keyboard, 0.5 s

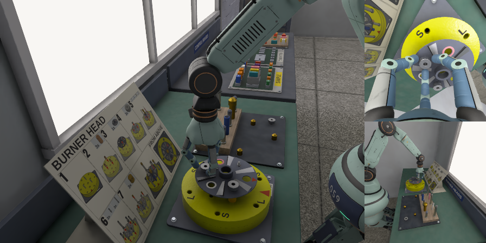R 38 483 579, 0 100 0, 98 0 -20, 33, tips 0 -24 146, 21 12 147, -22 12 147. Base. Camera 1448, -3 51 86, 100 5 0

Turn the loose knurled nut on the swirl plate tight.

> x25 thumb 0 11 -2 index -14 -7 -5 middle 15 -8 -5
